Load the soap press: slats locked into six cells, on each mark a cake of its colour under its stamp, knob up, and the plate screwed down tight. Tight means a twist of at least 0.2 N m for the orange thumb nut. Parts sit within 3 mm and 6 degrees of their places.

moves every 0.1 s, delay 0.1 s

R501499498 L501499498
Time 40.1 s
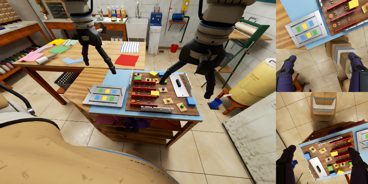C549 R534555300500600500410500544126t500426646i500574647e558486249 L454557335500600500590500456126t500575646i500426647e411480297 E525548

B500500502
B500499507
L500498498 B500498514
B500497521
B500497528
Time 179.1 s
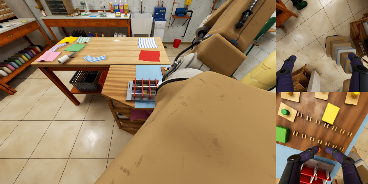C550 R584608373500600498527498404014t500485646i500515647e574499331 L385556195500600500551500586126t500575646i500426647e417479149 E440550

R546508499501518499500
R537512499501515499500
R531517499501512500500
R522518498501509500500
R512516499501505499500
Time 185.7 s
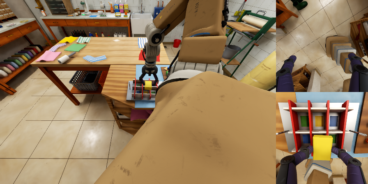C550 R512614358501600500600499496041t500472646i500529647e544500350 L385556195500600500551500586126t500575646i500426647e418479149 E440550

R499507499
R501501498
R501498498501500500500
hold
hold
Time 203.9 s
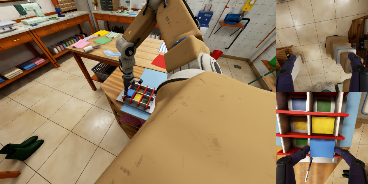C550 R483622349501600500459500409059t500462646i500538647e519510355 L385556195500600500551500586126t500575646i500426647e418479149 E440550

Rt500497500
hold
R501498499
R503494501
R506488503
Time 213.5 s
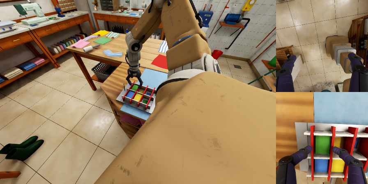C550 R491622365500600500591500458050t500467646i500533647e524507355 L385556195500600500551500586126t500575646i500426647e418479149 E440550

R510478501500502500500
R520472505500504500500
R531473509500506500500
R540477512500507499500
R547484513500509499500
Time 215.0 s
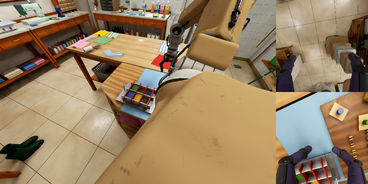C550 R551607384500600499567500426050t500466646i500533647e562499341 L385556195500600500551500586126t500575646i500426647e417479149 E440550

R553499515501510499500
R549498513501509499500
R544498512500508499500
R532498508500506499500
R521498505501504499500
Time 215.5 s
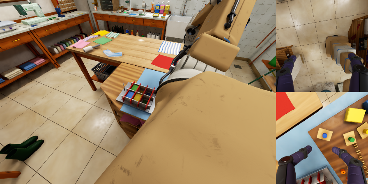C550 R577607391500600499554500416050t500466646i500533647e567505342 L385556195500600500551500586126t500575646i500426647e417479149 E440550

R510498502
hold
hold
hold
B497500500
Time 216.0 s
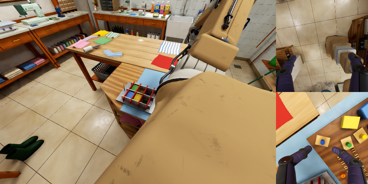C550 R582607393501600500551500414050t500466646i500533647e567507343 L384556195500600500551500586126t500575646i500426647e417479149 E440550

B486499499
B470497498
B456496497
B448496497
B448496496
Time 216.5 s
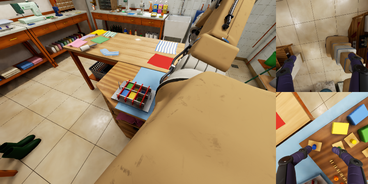C550 R584607392501600500551500414050t500466646i500533647e566507343 L386556194500600500551500586126t500575646i500426647e417479148 E440550

B455496497
B467497498
B484498499
hold
hold
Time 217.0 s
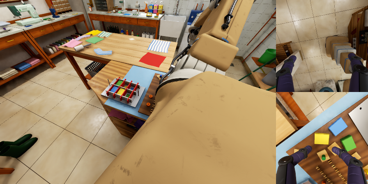C550 R581607393500600500551500414050t500466646i500533647e566507344 L384556195500600500551500586126t500575646i500426647e415480150 E440550

hold
hold
hold
R501504498t500490500i500510500
R500511498t500487500i500514500
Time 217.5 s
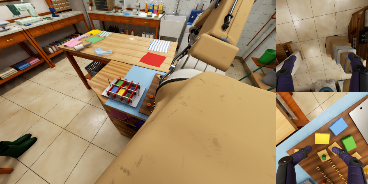C550 R582607393501600500551500414050t500466646i500533647e567507343 L385556195500600500551500586126t500575646i500426647e417479149 E440550

R500521497
R502527496500501501500
R501531496
R501530497
R500527498t500499500
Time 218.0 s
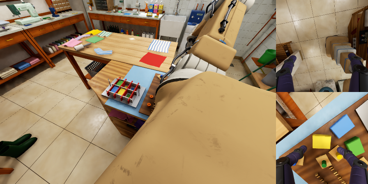C550 R582620392499600499550500414076t500454646i500546647e569514345 L385556195500600500551500586126t500575646i500426647e417479149 E440550

R500525498
R500518499
R500512499
R501505499
R501501498
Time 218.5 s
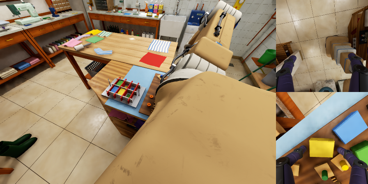C550 R582631392499600499550500414077t500453646i500546647e569523348 L384556195500600500551500586126t500575646i500426647e417479149 E440550

hold
hold
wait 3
R501498498
hold
hold
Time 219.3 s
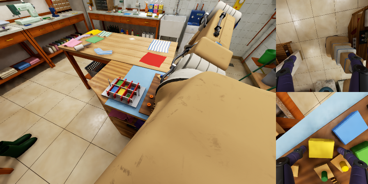C550 R583631392500600500550500414077t500453646i500546647e569523348 L385556195500600500551500586126t500575646i500426647e417479149 E440550

hold
R499499500
R498499501
R499499501
hold
hold
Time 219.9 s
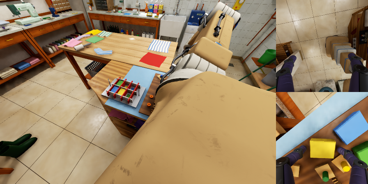C550 R582631392500600500550500414077t500453646i500546647e569524348 L385556195500600500551500586126t500575646i500426647e417479149 E440550

hold
Rt500505500i500495500
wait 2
Rt500504500i500495500
Rt500504500i500495500
Rt500504500i500495500
Rt500505500i500500499
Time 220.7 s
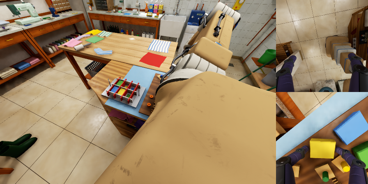C550 R582631392500600500550500414064t500460646i500540647e569524348 L385556195500600500551500586126t500575646i500426647e417479149 E440550

R500498499t500505500i500501500
Rt500502500i500496500
Rt500505499i500486499
Rt500510498i500478496
Rt500513497i500477495
R500495498t500516497
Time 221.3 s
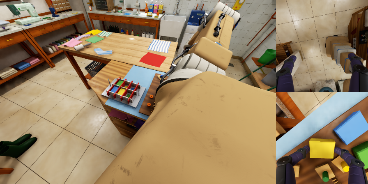C550 R582631392500600500550500414058t500462646i500537647e569524348 L385556195500600500551500586126t500575646i500426647e417479149 E440550

R500489498
R499478498
R496468498500501500500
R486465496500504500500
R472470494500507500500
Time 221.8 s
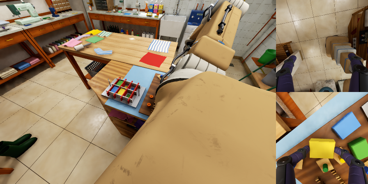C550 R581622392500600500549500413057t500463646i500537646e569517346 L384556195500600500551500586126t500575646i500426647e417479149 E440550

R460478491500510500500
R452485489500512500500
R447490488500513501500
R446494488499514501500
R446496488499514501500
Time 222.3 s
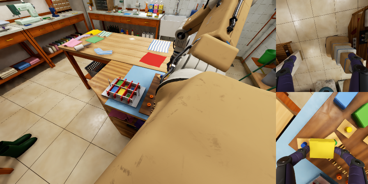C550 R558614388500600501531501405057t500463646i500537646e567507343 L385556195500600500551500586126t500575646i500426647e417479149 E440550

R446498488499514500500
R445498487500514500500
R445499487500514501500e489521515
R447498488500513501500
R448498489500513501500
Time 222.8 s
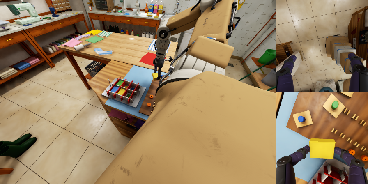C550 R530613383500600500507500400057t500463646i500537646e563512348 L385556195500600500551500586126t500575646i500426647e418479149 E440550

R448498489500513501500e472515517
R449498489500513501500e461495513
R446497488500513501500
R445497488500513501500
R444498488500513501500
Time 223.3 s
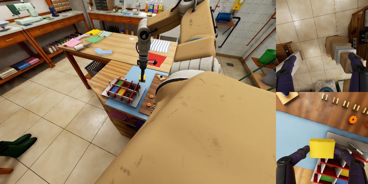C550 R503613378501600501483501401057t500463646i500537646e547515356 L385556195500600500551500586126t500575646i500426647e418479149 E440550

R446499488500513502500
R451500489500512502500
R457500490500510502500
R467502492500507501500
R480505495500504501500
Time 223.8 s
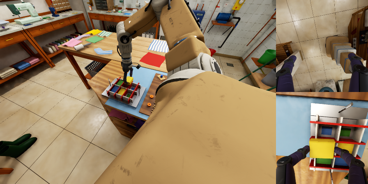C550 R478614373500600501463501407057t500463646i500537646e523512357 L385556195500600500551500586126t500575646i500426647e418479149 E440550

R491507497500502501500
hold
R500499499
hold
hold
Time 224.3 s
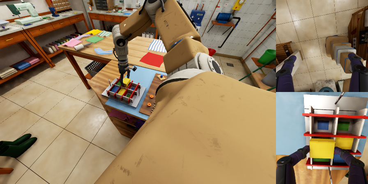C550 R474617372500600501460500408057t500463646i500537646e517514356 L385556195500600500551500586126t500575646i500426647e418479148 E440550

R501499499t500512498i500483497
R501501498499500501500t500510498i500486498
R502503498t500508499i500490499
R501504498t500507499i500491499
R501504498t500506499i500492499
R500504499
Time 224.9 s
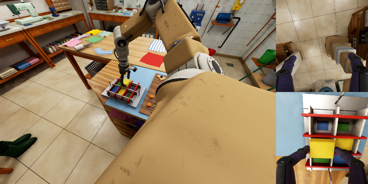C550 R475619372499600500460499408058t500463646i500538647e518515357 L385556195500600500551500586126t500575646i500426647e418479149 E440550

R501504499t500505499i500492499
R501504499i500493499
R501503499
R500501499
hold
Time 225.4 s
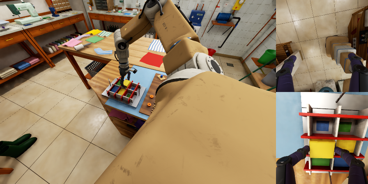C550 R475622372499600500460499408059t500462646i500538647e517517357 L385556195500600500551500586126t500575646i500426647e418479149 E440550

hold
Rt500504499i500494499
Rt500502500i500497500
Rt500499500i500501500
Rt500497500i500503500
Rt500497500i500503500
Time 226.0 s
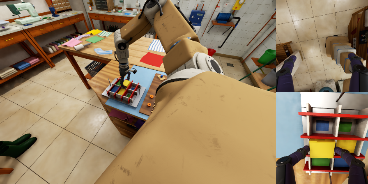C550 R474622372499600500460499408061t500461646i500539647e517517357 L385556195500600500551500586126t500575646i500426647e418479149 E440550

hold
Ri500501500
R503495499
R506490498
R516486498500501500500
R529484498
